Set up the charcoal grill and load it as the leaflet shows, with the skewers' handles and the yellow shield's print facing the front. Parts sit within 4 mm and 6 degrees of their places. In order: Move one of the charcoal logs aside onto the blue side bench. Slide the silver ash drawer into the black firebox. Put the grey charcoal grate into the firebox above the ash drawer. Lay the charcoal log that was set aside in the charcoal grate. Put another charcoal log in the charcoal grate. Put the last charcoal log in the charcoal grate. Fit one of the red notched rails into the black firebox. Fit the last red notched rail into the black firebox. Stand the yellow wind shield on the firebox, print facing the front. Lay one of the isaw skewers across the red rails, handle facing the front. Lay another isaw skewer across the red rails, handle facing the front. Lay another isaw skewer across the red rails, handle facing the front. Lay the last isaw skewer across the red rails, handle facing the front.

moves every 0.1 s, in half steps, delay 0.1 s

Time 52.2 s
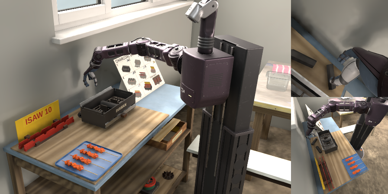C525 R426672672520597490413522544049t512508605i520570605m505570605r492534556l482533550e504610658

R504508501500510500500
R506520508500522500500
R508530513500530500500
R510532514500534500500
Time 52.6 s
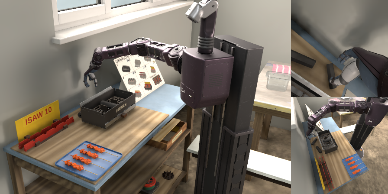C525 R426673672519597489416522550049t512508605i520570605m505570605r492534556l482533550e503610658

R510532514500538500500
R510534514500538500500
R510534514502538501500
R510536514502536501500
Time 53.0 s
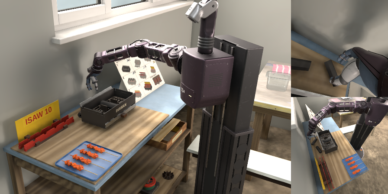C525 R428680675516597484431523569049t512508605i520570605m505570605r492534556l482533550e502612657

R510534514500536500500
R510534514500536500500
R511536512500536500500
R511540512500534500500
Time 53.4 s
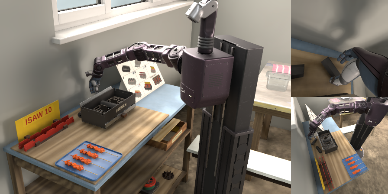C525 R429687678511597480450522584049t512508605i520570605m505570605r492534556l482533550e500616655

R509546510500528500500
R506550506500520500500
R504546501
R503538499
